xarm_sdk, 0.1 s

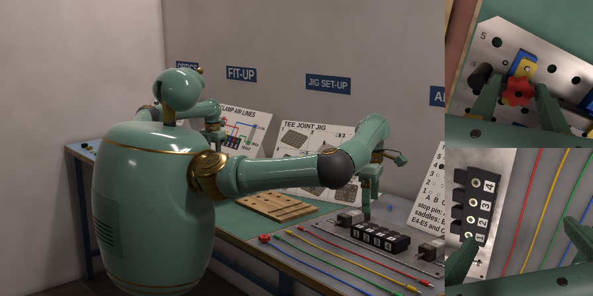R 480 -425 171, 0 -1 -100, -89 -45 1, 110. L 570 457 113, 0 0 -100, 18 -98 0, 44. Base. Camera -697 -1320 707, 58 78 -25, 80 -60 -4
right.set_servo_cartesian([479.8, -424.6, 171.5, 179.7, -0.2, -63.3])
right.set_gripper_position(850)
left.set_servo_cartesian([570.1, 456.5, 112.5, -179.8, 0.1, 10.5])
left.set_gripper_position(337)
base.move(0.0, 0.0, 0.0)

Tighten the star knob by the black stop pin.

right.set_servo_cartesian([479.7, -424.5, 171.8, 179.7, -0.2, -63.3])
left.set_servo_cartesian([569.5, 456.6, 112.7, -179.9, -0.1, 41.0])
